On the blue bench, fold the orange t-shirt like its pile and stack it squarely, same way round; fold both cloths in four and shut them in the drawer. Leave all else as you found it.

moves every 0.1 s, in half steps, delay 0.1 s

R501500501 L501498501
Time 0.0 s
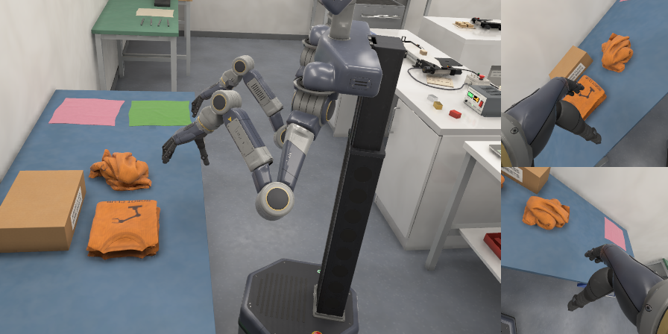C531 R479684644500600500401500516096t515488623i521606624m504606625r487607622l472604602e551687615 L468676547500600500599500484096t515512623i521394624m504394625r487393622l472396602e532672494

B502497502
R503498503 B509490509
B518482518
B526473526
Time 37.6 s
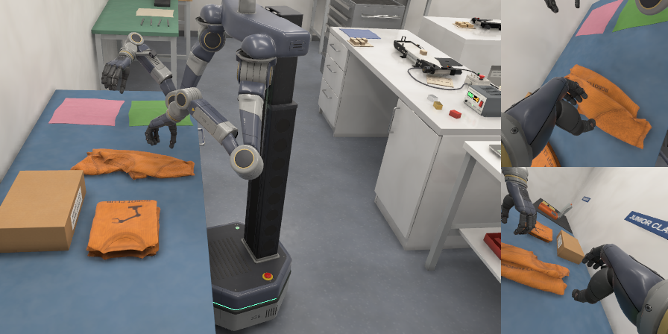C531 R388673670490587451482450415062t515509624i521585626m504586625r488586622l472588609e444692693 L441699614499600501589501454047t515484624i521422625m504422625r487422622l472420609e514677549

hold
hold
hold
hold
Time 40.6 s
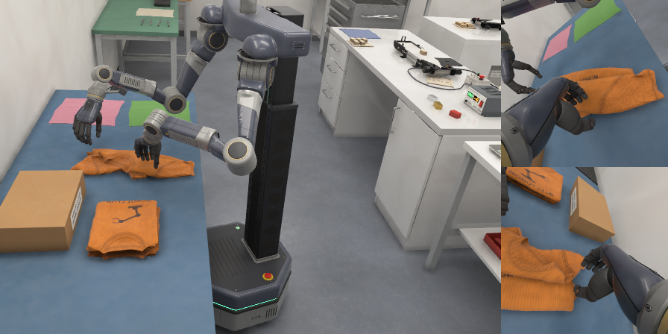C531 R372707627500600500471500404044t515518624i521576626m504576625r488577622l472579609e439688684 L432713603500600500547500412044t515482624i521424625m504424625r487423622l472421609e508668542

hold
hold
R503504497500494500500 L503502503500502500500t500497500i500501500r500501500l500501500
R504510493500488500500i500499500r500499500l500499500 L503508503500506500500t500492499i500504500m500502500r500503500l500503500
R505518489500480500500m500499500 L504518504499508501500t500497500i500502500m500501500
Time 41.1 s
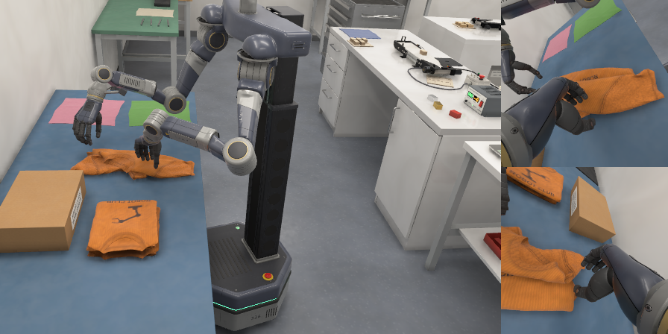C531 R373708627500600500474500404044t515518624i521576626m504576625r488577622l472579609e439687684 L432713603500600500546500411042t515481624i521424625m504424625r488423622l472421609e508668542

R505526486499474499500 L506524506499510501500t501489498i500506499m500504499r500503500l500503500e497502503
R504532490499478499500t500501500 L504528504500508500500t500499500i500501500m500501500e496504504
R503536497499482501500 L503530503500506500500t500493499i500504500m500502500e497508506
R503538500 L501532504t499506501i500498501e500512508
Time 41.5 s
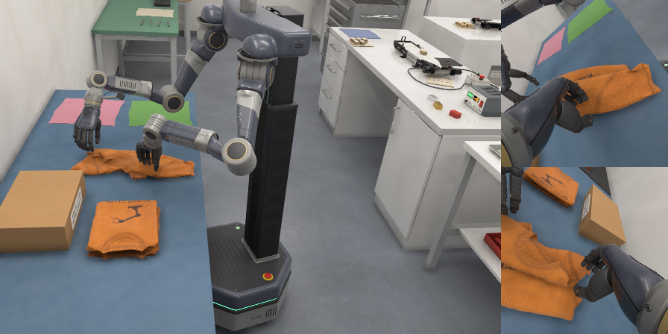C531 R373714624501600500490500400043t515518624i521575626m504576625r488576622l472578609e437686683 L432719604500600500540500408031t516474623i521428625m504426625r488426622l472425609e508669543

R503536503 L503534503500502500500e502512510
R503530503500500500500 L503530503e502510507
R501522501 L500520500
L501510501
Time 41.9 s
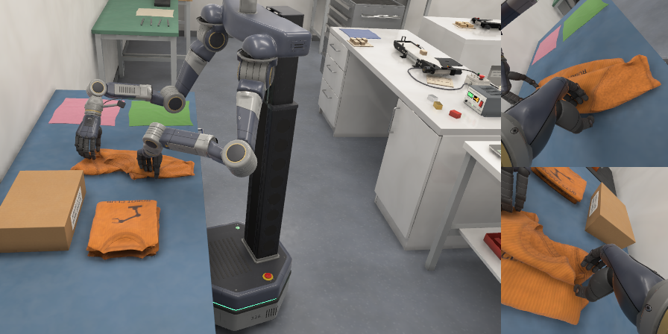C531 R374722624500600500493500400042t515518624i521575626m504576625r488576622l472578609e438687684 L432726604500600500539500408036t515478624i521427626m504427625r488427622l472425609e508671545

R501502501
hold
R501498501
hold
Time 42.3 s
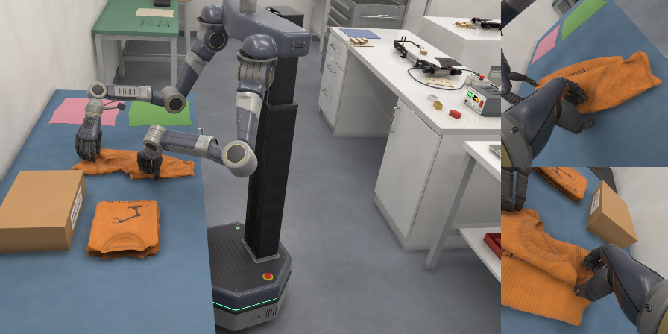C531 R373723624500600500493500400042t515518624i521575626m504576625r488576622l472578609e439687684 L432727604500600500539500408037t515479624i521427626m504427625r488427622l472425609e508671545

hold
L500498500
hold
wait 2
R501500501 L501502501
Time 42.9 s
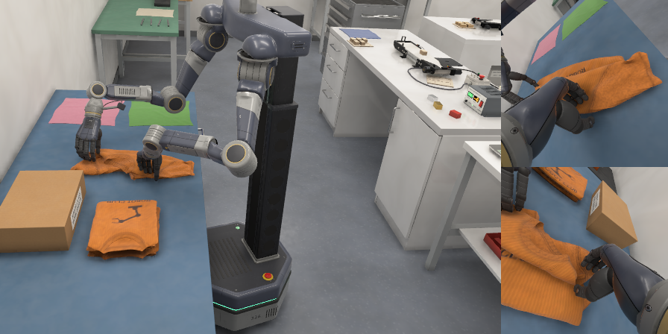C531 R373723624500600500493500400042t515518624i521575626m504576625r488576622l472578609e439687684 L432727604500600500539500408037t515479624i521427626m504427625r488427622l472425609e508671545

R501502501 L501504501
R501504501 L501504501
R501504501 L501504501
L501504501
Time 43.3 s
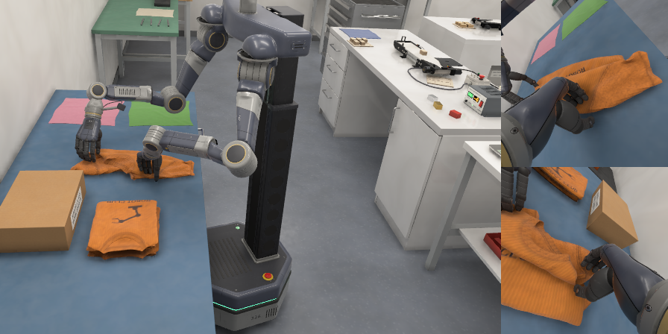C531 R373723624500600500493500400042t515518624i521575626m504576625r488576622l472578609e439687684 L432728604500600500539500408036t515479624i521427626m504427625r488427622l472425609e508672545

hold
Rt500503500i500497500m500497500r500497500l500497500 Lt500498500i500502500m500502501r500502500l500502500
Rt500511499i500493499r500494500l500494500 Lt501495499i500503499m500501500r500506500l500506500
Rt502523495i500487497m500494498r500494500l500494500 Lt500499500i500502500m500502500r500502500l500502500
Rt502527492i500485496m500492498r500494500l500494500 Lt501494499i500504499r500505500l501505500
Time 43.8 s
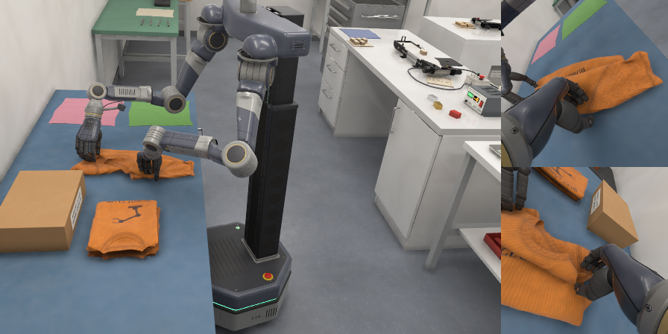C531 R373724624500600500493500400027t516529623i521568625m504572625r488571622l472573609e439687684 L432728604500600500539500408032t515476624i521429625m504429625r488431622l472429609e508672546

Rt502518495i500489498m500492499r500494500l500495500 Lt500499501i500502501m500503501r500501500l501500500
Rt500504499i500496500r500494500l500495500 Lt500495499i500503500m500501500r500503500l500503500
Rt499494503i500501501r500494500l500494500 Lt501484496i500509498m500505499r500503500l500503500
Rt499492504i500502502r500495500l500494500 Lt500501500i500501500m500501500r500499500l500499500
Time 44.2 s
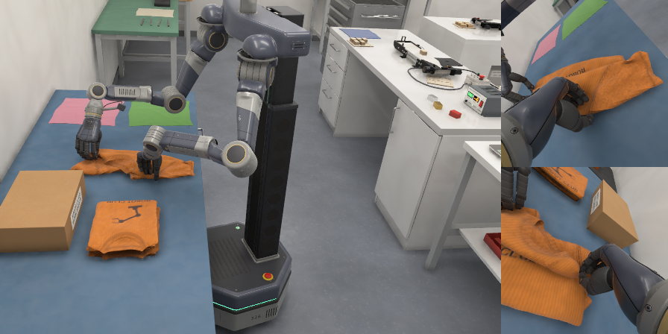C531 R373724624500600500493500400004t517543619i521559623m504564624r488564622l472566609e439687684 L432728604500600500539500408022t515470623i521432625m504432625r488433622l472431609e508672546

Rt499493503 Lt500503501i500502500m500502500r500500499l500501500
Rt499493502i500502501m500500501r499500500l501500500 Lt500499500i500502500r500503500l500504500
Rt499491502i500504501m500502501r500504500l500505500 Lt501485496i500508498m500503499
Rt499490502i500506501m500503501r500507500l500507500 Lt502479493i500510497m500505498r500504500
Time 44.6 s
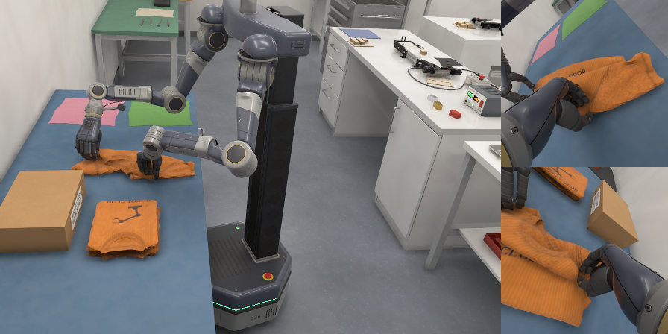C531 R373723624500600500493500400015t515534623i521562625m504565625r487562622l473564609e439687684 L432728604500600500539500408015t516465622i521436624m504434624r488436622l472435609e508672546

Lt501487496i500508498m500504499r500503500l500502500
Ri500503500 Lt500499500i500502500r500503500l500502500
Rt500500501i500499500r500497500l500498500 Lt500501501i500502500l500502500
Rt501507499i500496499m500499500r500493500l500494500 Lt500500501i500503500m500501501r500502500l500502500
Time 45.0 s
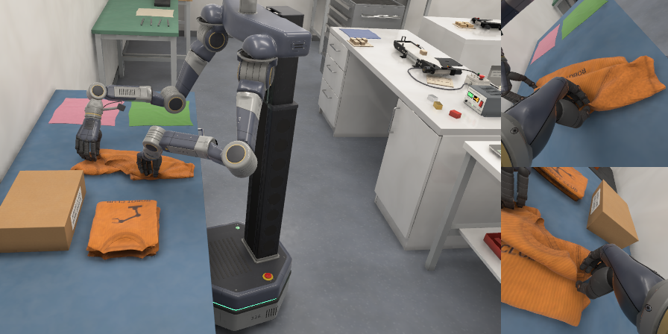C531 R373723624500600500493500400025t515527624i521567625m504567625r488567622l472569609e439687684 L432728604500600500539500408002t516457620i521440624m504438623r488439622l472437609e508672546

Rt501514497i500492498m500497499 Lt500501501i500502500r500502500l500502500
Rt502520493i500490497m500495498 Lt500503502i500501501m500500501r500502500l500502500
Rt502518493i500491497m500494498l500498500 Lt500501501i500501500m500501500r500502500l500502500
Rt502520491i499489496m500493498r500499500 Lt500498500i500503500m500502500r500502500l500502500
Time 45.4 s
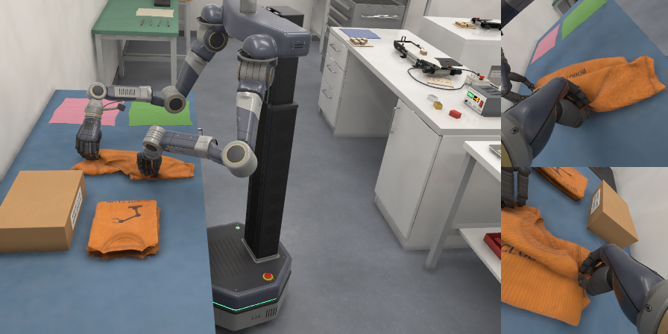C531 R373723624500600500493500400000t516545619i521557623m504562623r488561622l472563609e439687684 L432728604500600500539500408004t516459622i521441624m504439624r488441622l472440609e508672546

Rt502517492i499489496m500494498r500499500l500498500 Lt500495498i500504499m500503500r500502500l500502500
Rt503519490i499486495m500494498r500498500l501498500 Lt501487495i499508497m500504499r500502500
Rt504518490i500484494m500495499r500497500l501497500 Lt502482492i499512496m500506498r500502500l500502500
Rt504518490i500483493m500494499r500497500l500497500 Lt504473486i499517493m500508497
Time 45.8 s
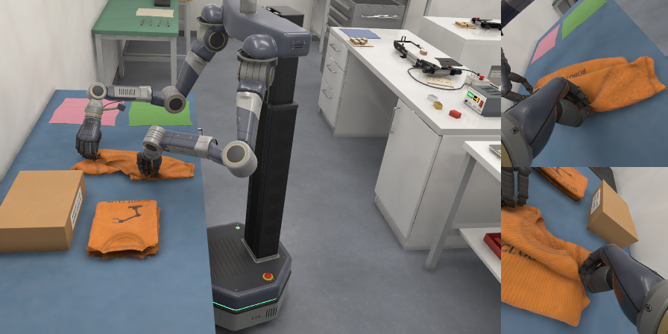C531 R373724624500600500493500400000t515552617i521557624m504557622r488559622l473561609e439687684 L432728604500600500539500408000t516457621i521442624m504442624r488444622l472442609e508672546

Rt504518489i499482492m500494498r500496500l500497500 Lt504472484i499518492m500508497
Rt504518489m500494498l500497500 Lt505470483i499520492m500508497r500502500l500502500
Rt500486508i497502502m500502503r500497500l500497500 Lt505470482i499521491m501509496
Rt500488508i498501502m500501503r500495500l500495500 Lt505469482r500502500
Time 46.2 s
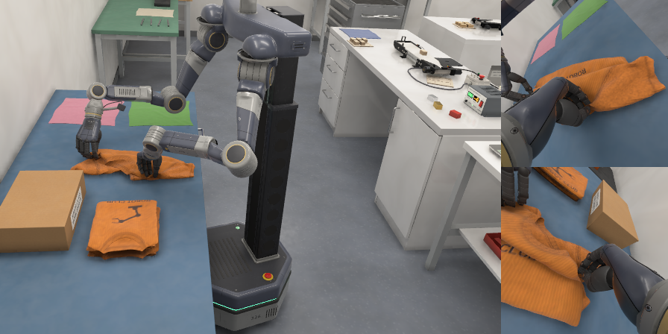C531 R373724624500600500493500400000t515553618i523556624m504554623r488555622l472557609e439687684 L432728604500600500539500408000t517456622i523442625m504444624r488446622l472444609e508672545

Ri498499501m500499502r500495500l500495500 Li497522490m501509496r500502500l501502500
Rt500497503i500495500m500496501r500494500l500495500 L501500501
Rt500504500i500495500m500495500r500495500l500495500
Ri500495500m500495500
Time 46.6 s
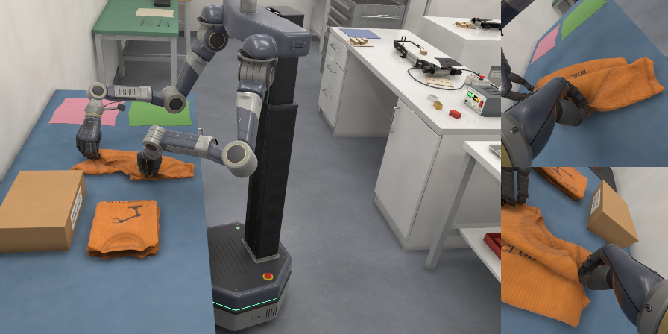C531 R373724624500600500493500400000t515543625i521554626m504552626r488549622l472551609e439687684 L432728604500600500539500408000t514455621i516441625m505445624r488447622l473446609e508672545

Ri500494499m500494500
Ri500493499
Rt502513495i499492497m501497498
Rt503529487i498484493m501493495
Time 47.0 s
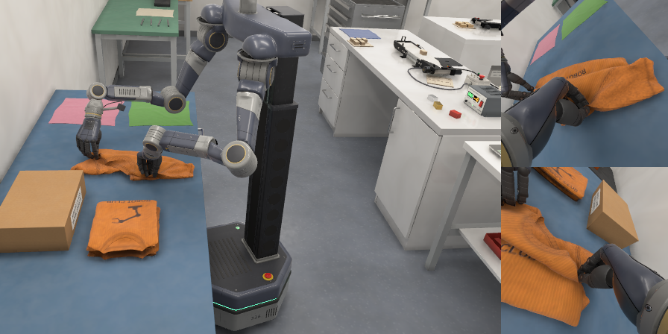C531 R373723624500600500493500400000t514543625i522551626m504548626r488547622l472549609e439687684 L432728604500600500539500408000t514455621i516441625m505445624r488448622l473446609e508672545

Rt506543476i497477488m501489493
Rt507542476
Ri495482490
Ri496480489
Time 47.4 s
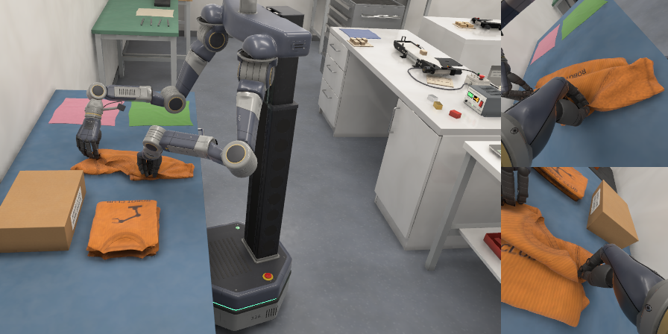C531 R373723624500600500493500400000t515550623i522548625m507550626r488547622l472549609e439687684 L432728604500600500539500408000t514455621i516441625m505445624r488448622l473446609e508672545

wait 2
R501494501
R501488501500498500500t504528484i497484492m497489494r500501500l500501500
R503480500500496500500t502507495i498496497m497499497r500507500l500505500
R501476499500494500500t501493501i499503500m499502499l500506500
